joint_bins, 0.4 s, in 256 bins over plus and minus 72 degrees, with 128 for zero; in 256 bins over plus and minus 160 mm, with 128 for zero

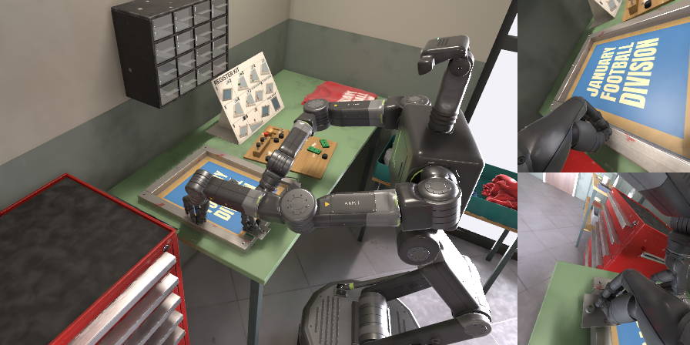R joints 76 15 -91 90 59 -50 40, 467 105 57, -10 10 -99, 71 71 0, 0, tips 13 51 120, 21 46 123, 3 59 126, -12 47 119, -28 52 110. L joints 76 6 -66 27 82 -65 -47, 654 96 40, -7 15 -99, -49 85 16, 0, tips 12 -43 123, 21 -45 123, 5 -48 124, -12 -51 122, -28 -88 110. Torso joints 287. Base. Camera 336 986 975, 12 -78 -61, -98 -19 5

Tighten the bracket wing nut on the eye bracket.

127 126 128 133 109 117 160 1 128 128 128 128 128 128 128 128 128 128 128 128 128 128 128 128 128 128 129 128 128 128 2 128 128 128 128 128 128 128 128 128 128 128 128 128 128 128 127 128 128 128
